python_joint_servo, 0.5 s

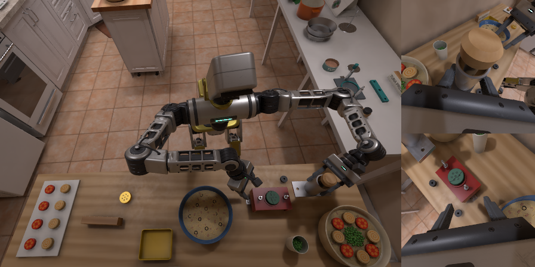R joints 117 23 -95 110 -82 62 37, 405 49 153, 30 40 -87, 80 -60 0, 70. L joints 118 82 -102 102 -43 66 -50, 441 284 191, 33 -75 -58, -91 -40 0, 51. Torso joints 319. Base. Camera 559 -128 911, -49 2 -87, 13 99 -5
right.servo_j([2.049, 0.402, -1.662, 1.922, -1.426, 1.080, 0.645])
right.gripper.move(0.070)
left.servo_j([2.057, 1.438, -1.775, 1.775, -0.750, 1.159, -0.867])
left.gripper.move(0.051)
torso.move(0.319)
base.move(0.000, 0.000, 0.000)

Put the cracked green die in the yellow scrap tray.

right.servo_j([2.007, 0.215, -1.667, 1.722, -1.446, 1.070, 0.632])
right.gripper.move(0.067)
left.servo_j([2.059, 1.440, -1.773, 1.776, -0.748, 1.161, -0.866])
left.gripper.move(0.035)
